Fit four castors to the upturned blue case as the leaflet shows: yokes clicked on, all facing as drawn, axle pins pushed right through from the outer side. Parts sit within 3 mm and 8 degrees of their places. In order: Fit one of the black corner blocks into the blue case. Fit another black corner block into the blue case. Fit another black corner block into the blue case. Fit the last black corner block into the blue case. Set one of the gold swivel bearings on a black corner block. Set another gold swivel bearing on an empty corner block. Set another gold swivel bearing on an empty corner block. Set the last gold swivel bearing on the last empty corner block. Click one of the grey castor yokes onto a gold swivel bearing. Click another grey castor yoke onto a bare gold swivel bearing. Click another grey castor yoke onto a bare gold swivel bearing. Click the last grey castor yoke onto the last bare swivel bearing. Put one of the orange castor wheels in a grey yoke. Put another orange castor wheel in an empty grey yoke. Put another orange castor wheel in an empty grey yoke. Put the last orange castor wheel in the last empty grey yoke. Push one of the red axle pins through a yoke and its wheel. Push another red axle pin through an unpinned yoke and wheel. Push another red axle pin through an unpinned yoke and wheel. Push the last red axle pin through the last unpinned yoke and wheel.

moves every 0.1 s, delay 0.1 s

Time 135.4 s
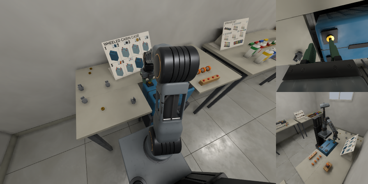C552 R517634380500600501593500536041e524543307 E478552

R456500473
R455500473
R455500473
R455500472499500501500
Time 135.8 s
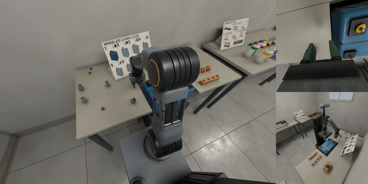C552 R498633368501600501593499536041e520540299 E478552

R455500472
R456500472
R455500473
R455500473
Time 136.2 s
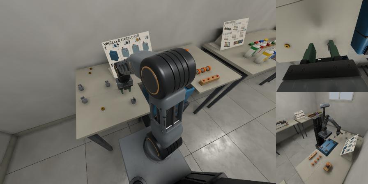C552 R478633356500600501593500537041e516540295 E478552

R455502473
R455504473
R455507473
R457511474
